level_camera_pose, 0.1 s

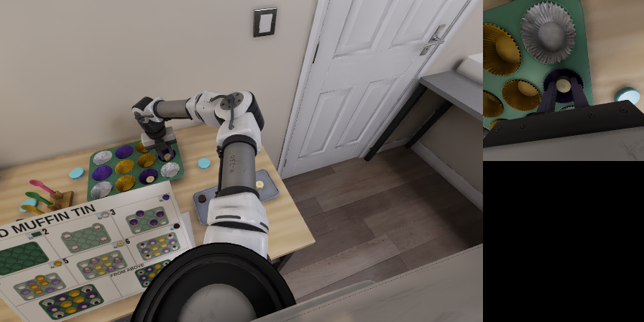R -299 636 526, 0 100 0, 94 0 35, 28. Base. Head -16 52. Camera 669, 0 79 61, 100 0 0
R425659381500600500594500535028 B500500500 E500500

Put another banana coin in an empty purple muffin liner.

R425660381500600500594500535031
